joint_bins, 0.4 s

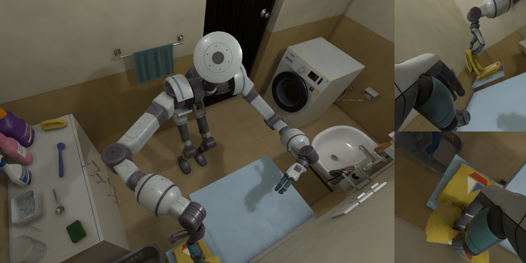R joints 119 63 -80 92 74 -75 -149, 882 -467 1051, 91 -2 -42, -42 -1 -91, 0, tips 22 45 154, 34 63 155, 5 63 154. L joints 68 35 -22 99 97 -61 -43, 776 99 979, 21 -58 -79, -28 74 -61, 31, tips 22 -32 153, 30 -84 154, 6 -84 154. Torso joints 385. Base. Camera 864 -553 2055, -48 32 -82, 48 88 6

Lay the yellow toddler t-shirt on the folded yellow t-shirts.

121 142 123 150 121 138 140 0 128 128 128 128 128 128 128 128 128 128 128 128 128 128 128 129 66 128 128 128 128 128 128 128 128 128 127 128 128 128
